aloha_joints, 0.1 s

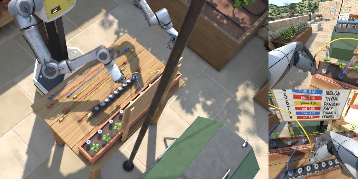R joints 41 16 -47 99 5 -83 101, 702 13 166, 24 46 -86, 88 -48 -1, 0, tips 18 40 123, 19 63 124, 7 49 67, -11 47 60. L joints 38 48 -24 94 35 -67 77, 785 365 248, 30 -42 -86, -83 -56 -2, 0, tips 18 -40 122, 19 -63 123, 7 -49 67, -11 -47 60. Torso joints 788. Base. Camera 1229 -707 1708, -25 41 -88, 72 68 11
[0.664, 0.843, -0.418, 1.641, 0.615, -1.171, 1.344, 0.00, 0.018, -0.040, 0.122, 0.019, -0.063, 0.123, 0.007, -0.049, 0.067, -0.011, -0.047, 0.060, 0.719, 0.278, -0.825, 1.722, 0.079, -1.446, 1.755, 0.00, 0.018, 0.040, 0.123, 0.019, 0.063, 0.124, 0.007, 0.049, 0.067, -0.011, 0.047, 0.060, 0.788, 0.000, 0.000, 0.000]

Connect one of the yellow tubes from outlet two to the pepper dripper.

[0.647, 0.798, -0.419, 1.663, 0.570, -1.162, 1.401, 0.00, 0.020, -0.053, 0.116, 0.021, -0.051, 0.117, 0.007, -0.049, 0.067, -0.011, -0.047, 0.059, 0.691, 0.218, -0.906, 1.643, -0.013, -1.365, 1.872, 0.00, 0.022, 0.069, 0.108, 0.025, 0.036, 0.106, 0.007, 0.049, 0.067, -0.011, 0.047, 0.060, 0.788, 0.000, 0.000, 0.001]
